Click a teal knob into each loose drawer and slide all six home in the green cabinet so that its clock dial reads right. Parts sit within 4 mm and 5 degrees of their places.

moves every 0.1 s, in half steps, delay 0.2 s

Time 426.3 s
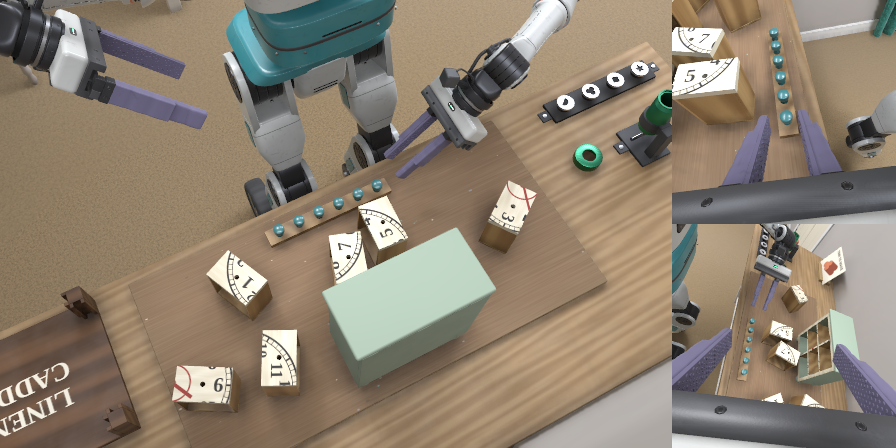C566 R450679375578563505536462415128e365683421 L523769395435569469457500590035e606738478

hold
hold
L489520494
L478540489
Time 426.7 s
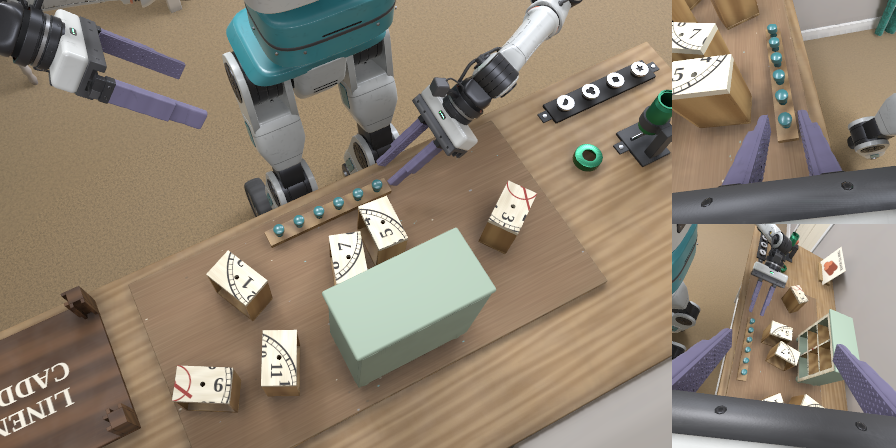C566 R450679375578563505536462415128e365683421 L522771395435569469457500590035e605739478

L475544487
L478534491
L489520496
L496506499
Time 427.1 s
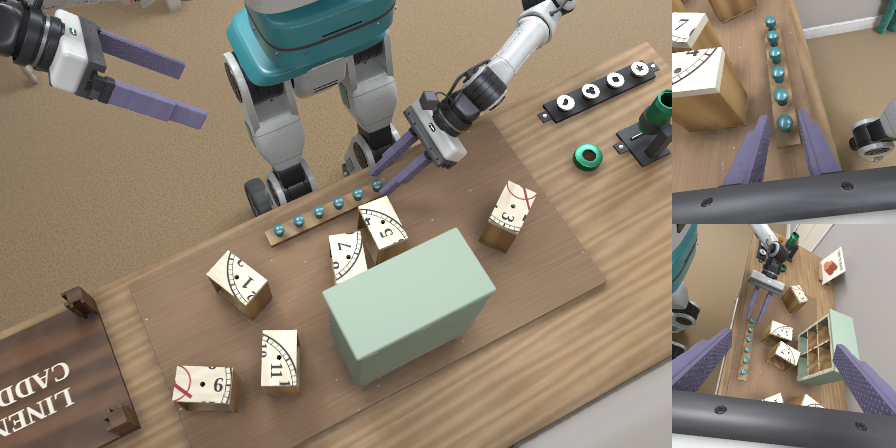C566 R450679375578563505536462415128e365683421 L517778393435569469457500590035e602742476

L501500498
L501500498500500500465
hold
hold
hold
